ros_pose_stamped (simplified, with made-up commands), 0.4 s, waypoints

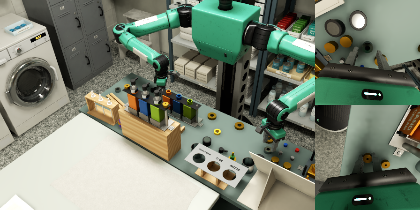R 453 -142 20, 0 1 -100, 87 50 0, 23. L 498 521 48, 1 0 -100, -50 -87 0, 52. Base. Camera 1535 810 1162, -56 -52 -65, -64 77 -7
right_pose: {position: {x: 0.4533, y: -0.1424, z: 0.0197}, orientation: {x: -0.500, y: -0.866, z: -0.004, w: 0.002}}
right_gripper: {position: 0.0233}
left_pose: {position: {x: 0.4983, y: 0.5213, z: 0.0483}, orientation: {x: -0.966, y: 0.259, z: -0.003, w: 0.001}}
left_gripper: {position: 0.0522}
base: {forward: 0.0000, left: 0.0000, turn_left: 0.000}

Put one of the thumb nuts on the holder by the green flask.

right_pose: {position: {x: 0.4575, y: -0.1272, z: 0.1134}, orientation: {x: -0.474, y: -0.881, z: -0.004, w: 0.002}}
right_gripper: {position: 0.0174}
left_pose: {position: {x: 0.4983, y: 0.5213, z: 0.0482}, orientation: {x: -0.966, y: 0.259, z: -0.003, w: 0.001}}
